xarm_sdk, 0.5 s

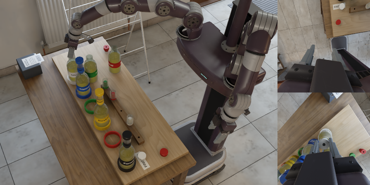R 606 -483 237, 24 -12 -96, -51 -86 -2, 35. L 305 345 336, 19 -8 -98, -35 -94 1, 60. Base. Camera 986 795 1478, -35 -53 -77, -86 51 4
right.set_servo_cartesian([606.2, -483.1, 237.0, -178.8, -15.3, -30.7])
right.set_gripper_position(312)
left.set_servo_cartesian([305.0, 344.7, 336.3, 179.7, -11.7, -20.4])
left.set_gripper_position(543)
base.move(0.0, 0.0, 0.0)

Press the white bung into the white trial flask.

right.set_servo_cartesian([606.6, -482.5, 226.3, -178.8, -15.3, -30.7])
right.set_gripper_position(0)
left.set_servo_cartesian([304.8, 344.8, 336.3, 179.7, -11.8, -20.4])
